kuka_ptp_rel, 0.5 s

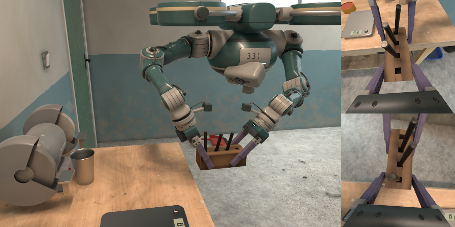R joints 74 61 -98 79 -63 61 -85, 354 -246 82, 1 47 -88, 100 0 1, 72. L joints 45 -8 -52 59 60 -63 132, 355 -165 80, 1 -68 -74, -100 0 0, 60. Torso joints 671. Camera 1078 -477 497, -93 15 -33, 16 99 0

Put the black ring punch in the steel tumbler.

R: PTP_REL {A1 6.53, A2 6.26, A3 2.90, A4 4.65, A5 0.51, A6 7.43, A7 4.45}
R: GRIP(79.8)
L: PTP_REL {A1 -0.02, A2 0.03, A3 -0.01, A4 0.05, A5 0.00, A6 -0.01, A7 0.02}
L: GRIP(49.9)
